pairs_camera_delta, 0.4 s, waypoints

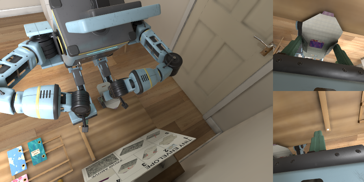R -252 155 803, -17 54 82, -85 34 -40, 0. L -150 34 937, -34 21 91, -86 33 -40, 90. Base. Camera 839, 17 -54 -83

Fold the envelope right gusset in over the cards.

R: position x=+0 y=+0 z=+0 | L: position x=-6 y=+12 z=+23 rotation rx=+0.3 ry=-0.1 rz=+0.1 grip=-5 | base forward=+0 left=+0 turn_left=+0.0
